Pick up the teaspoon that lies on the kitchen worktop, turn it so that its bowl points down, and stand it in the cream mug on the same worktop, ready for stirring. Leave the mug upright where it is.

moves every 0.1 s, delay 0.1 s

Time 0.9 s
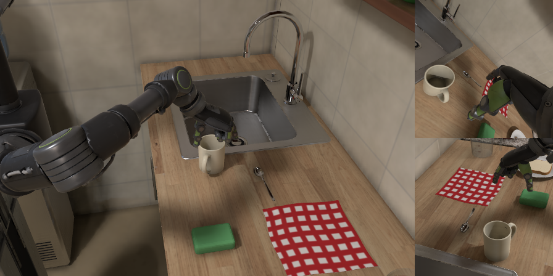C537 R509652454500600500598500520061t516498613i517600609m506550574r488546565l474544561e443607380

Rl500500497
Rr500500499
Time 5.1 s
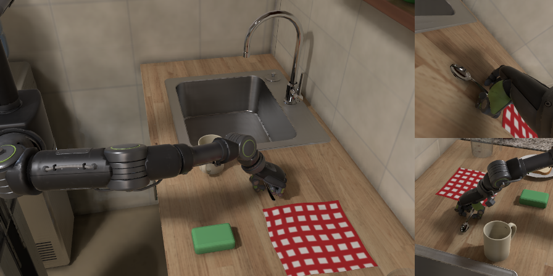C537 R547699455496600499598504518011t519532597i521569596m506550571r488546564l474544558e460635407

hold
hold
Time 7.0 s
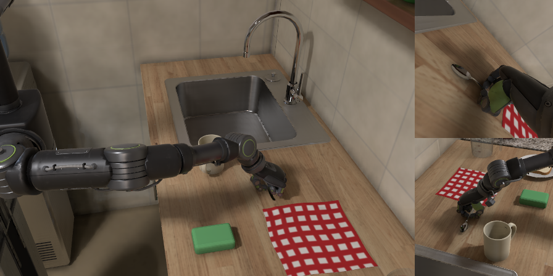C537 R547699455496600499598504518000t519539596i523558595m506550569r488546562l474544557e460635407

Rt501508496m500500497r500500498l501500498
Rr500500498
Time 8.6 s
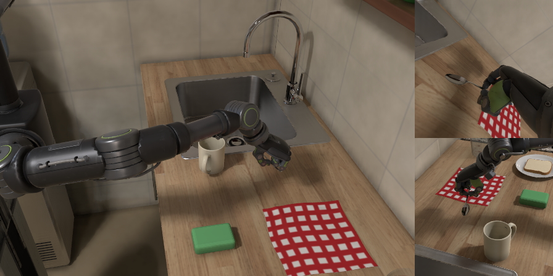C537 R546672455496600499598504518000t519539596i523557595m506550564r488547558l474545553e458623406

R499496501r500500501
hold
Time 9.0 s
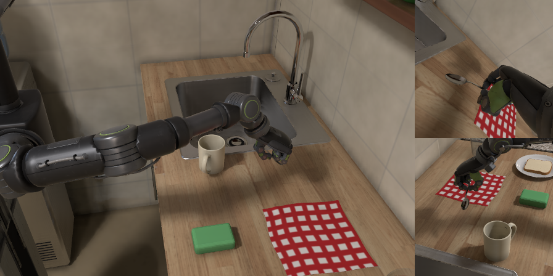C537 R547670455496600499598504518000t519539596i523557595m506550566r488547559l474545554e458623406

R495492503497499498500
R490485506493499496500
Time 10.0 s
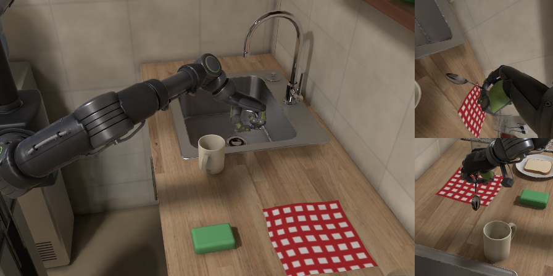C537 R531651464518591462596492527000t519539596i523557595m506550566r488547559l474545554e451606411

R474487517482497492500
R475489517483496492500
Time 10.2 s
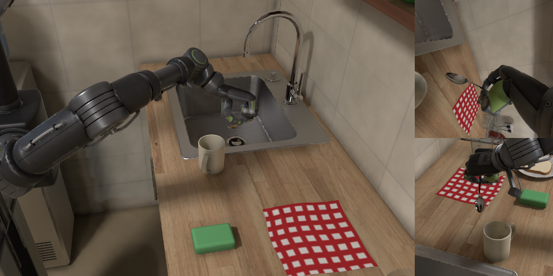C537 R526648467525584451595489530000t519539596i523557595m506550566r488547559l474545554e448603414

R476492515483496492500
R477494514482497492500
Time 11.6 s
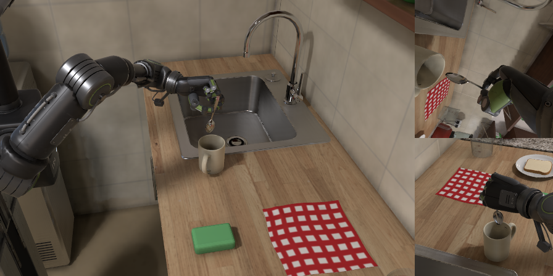C537 R508645477550538422586485548000t519539596i523557595m506550566r488547559l474545554e438599432

R502517500
R503528501
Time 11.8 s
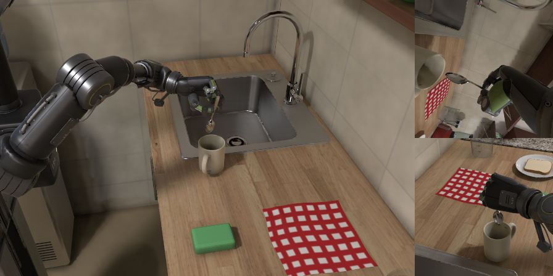C537 R509646477550538422586485548000t519540596i523557595m506550566r488547559l474545554e439599433

R503535502
R503539502e514523508
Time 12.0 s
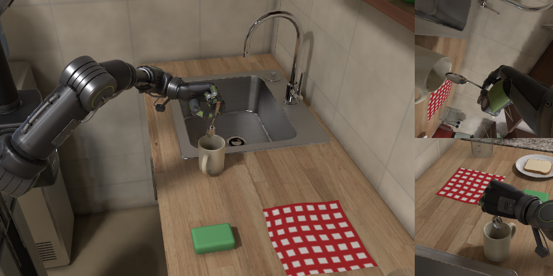C537 R509652477550538422586485548000t519540596i523557595m506550566r488547559l474545554e440601434

R503538502e515525505
R502533501e514524502
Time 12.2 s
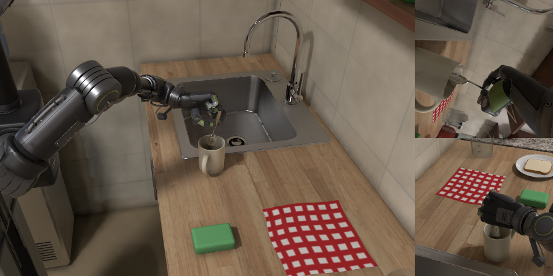C537 R510662478550538422587485548000t519540596i523557595m506550566r488547559l474545554e444609437

R501523500e511519500
R500516500e508514500
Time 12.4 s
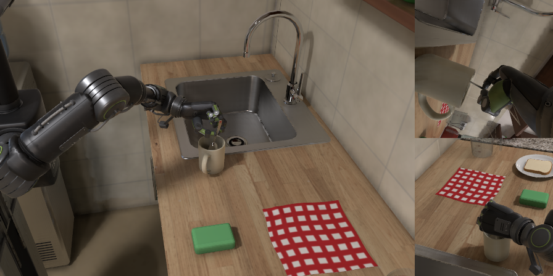C537 R511668478550538422587485548000t519540596i523557595m506550566r488547559l474545554e446613437

R500511500e504509501
hold
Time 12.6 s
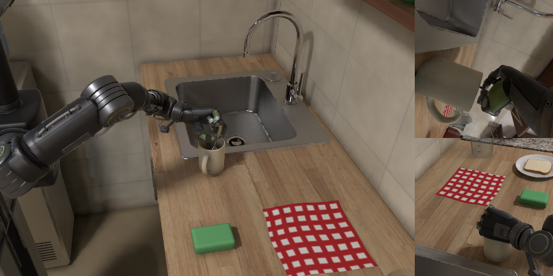C537 R511671478550538422587485548000t519540596i523557595m506550566r488547559l474545554e447614437

R499501500
hold
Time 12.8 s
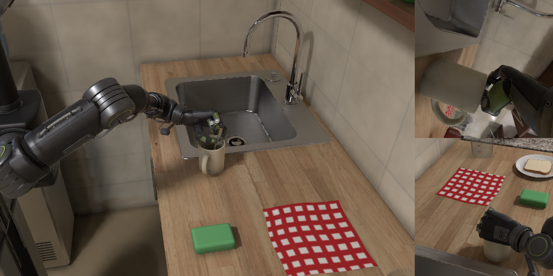C537 R511672478550538422586485548000t519540596i523557595m506550566r488547559l474545554e447615437

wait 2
Rt501502499
Rt500501500i500499500
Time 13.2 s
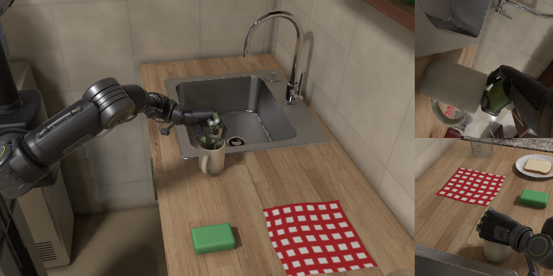C537 R511672478550538422586485548000t519539596i523557595m506550566r488547559l474545554e447615437

Rt500499500i500501500
Rt500498500
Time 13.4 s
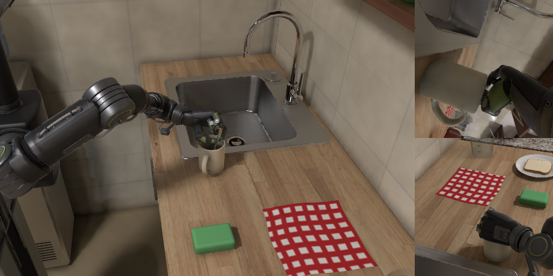C537 R511672478550538422586485548000t519539597i523557596m506550566r488547559l474545554e447615437

Rt500498500i500502500
Rt500497500i500503501
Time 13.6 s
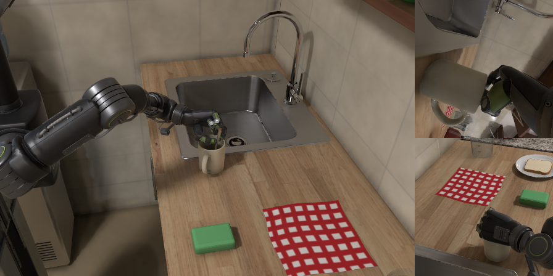C537 R511672478550538422586485548000t519538597i523558596m506550566r488547559l474545554e447615437

Rt500494500i499507501m500500501r500500501l500500501
Rt500489501i498513502m500500503r500500502
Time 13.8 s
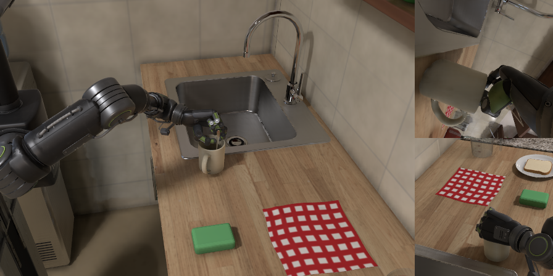C537 R511672478550538422586485548002t519536597i523560596m506550566r488547559l474545554e447615437

Rt500487500i498515501m500500504l500500501
Ri498511501r500499503l500499503
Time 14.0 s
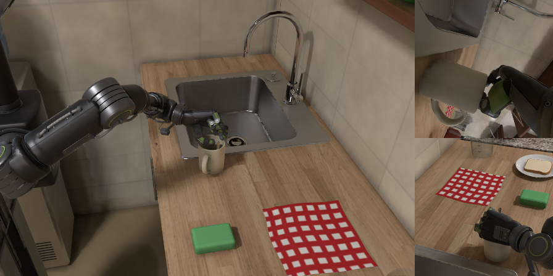C537 R511672478550538422586485548013t519530597i522568597m506550568r488547560l474545555e447615437

Rt500497500m500500502
hold
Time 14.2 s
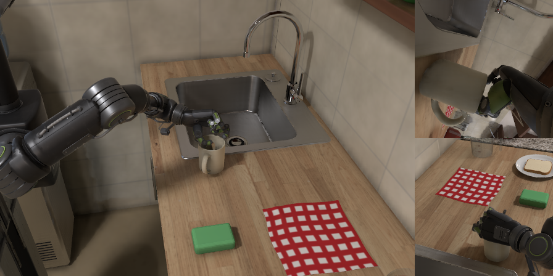C537 R511672478550538422586485548022t519524597i520575598m506550570r488547562l474544556e447615437

R499498500r500500501
R498491501
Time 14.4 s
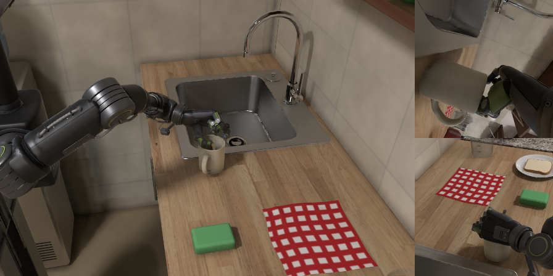C537 R511672478550538422586485548022t519524597i520576598m506550570r488546563l474544557e447615437

R496482502
R491472504
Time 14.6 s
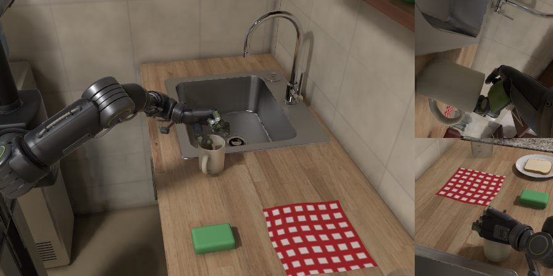C537 R511670478550538422586485548022t519525597i520576598m506550570r488546563l474544558e447614437

R487465506
R481464509
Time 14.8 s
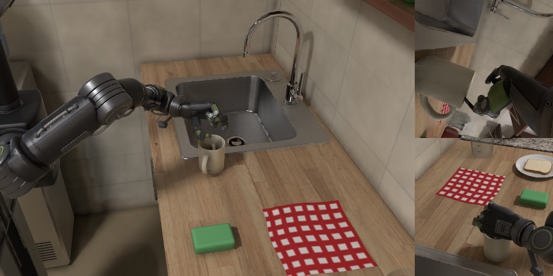C537 R509664479550538422586485548022t519525597i520576598m506550570r488546563l474544558e446611436

R478466511
R476472511
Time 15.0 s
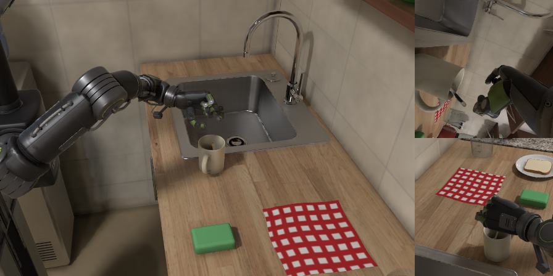C537 R505657481550538422586485548022t519525597i520576598m506550570r488546563l474544558e444608435

R477477511
R481483510
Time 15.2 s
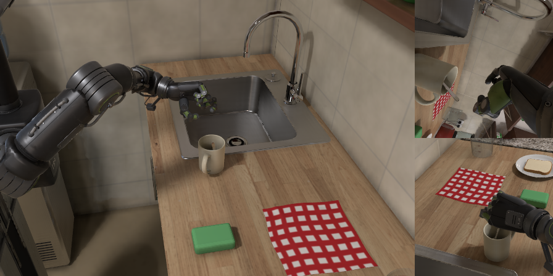C537 R500651483550538422586485548022t519525597i520576598m506550570r488546563l474544558e441605436

R485488507
R492494504
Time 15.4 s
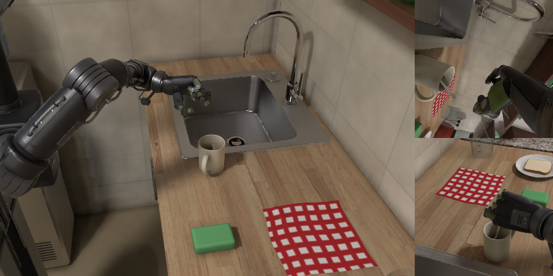C537 R497648485550538422586485548022t519525597i520576598m506550570r488546563l474544558e440603436

R497498501
hold
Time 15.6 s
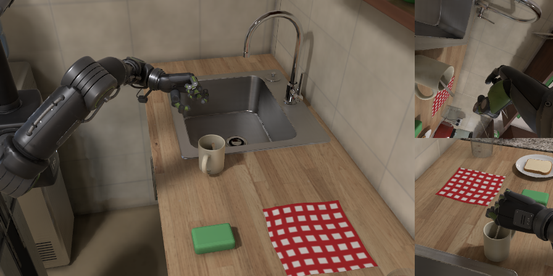C537 R495647486550538422586485548022t519525597i520576598m506550570r488546563l474544558e439602437

hold
hold
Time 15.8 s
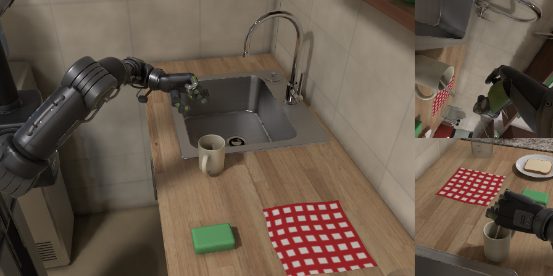C537 R495647486550538422586485548022t519525597i520576598m506550570r488546563l474544558e439602437

hold
hold
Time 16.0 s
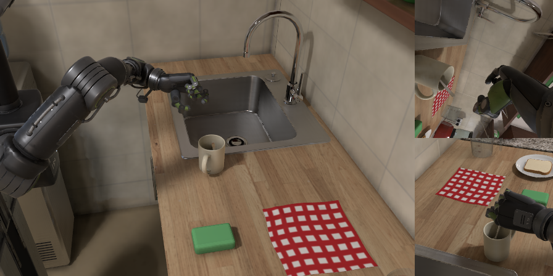C537 R495647486550538422586485548022t519525597i520576598m506550570r488546563l474544558e439602437

hold
hold
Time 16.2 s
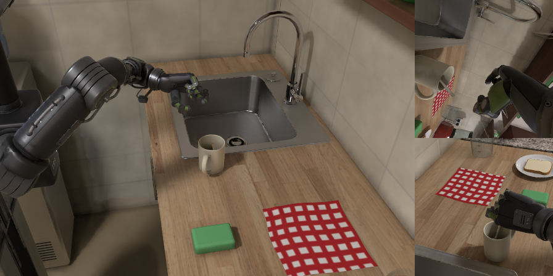C537 R495647486550538422586485548022t519525597i520576598m506550570r488546563l474544558e439602437

hold
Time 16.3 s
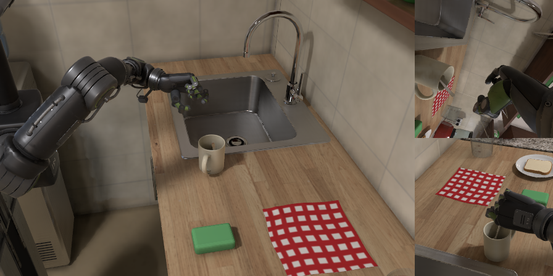C537 R495647486550538422586485548022t519525597i520576598m506550570r488546563l474544558e439602437

hold
hold
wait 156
done
